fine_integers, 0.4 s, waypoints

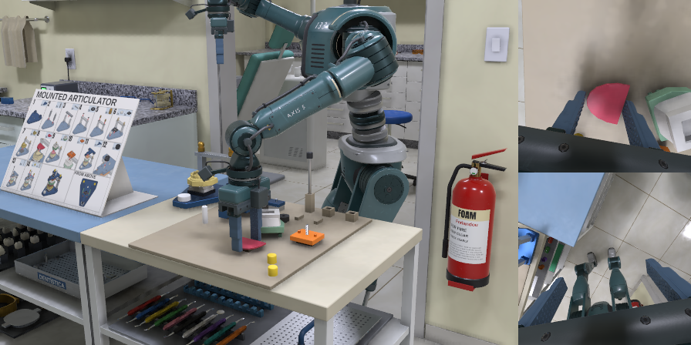R 398 -124 1191, 0 0 -100, 0 -100 0, 110. L 365 599 888, -1 0 -100, -64 -77 0, 52. Base. Camera 416 1707 1332, -7 -96 -26, -100 8 -2
39775,-12370,119119,-31411,2,8,11000,36468,59881,88773,29507,-10705,-110,5215,0,0,0

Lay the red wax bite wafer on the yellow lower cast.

39773,-12371,119119,-31412,2,8,11000,36465,59880,89374,29506,-10707,-106,4609,-4,-3,0
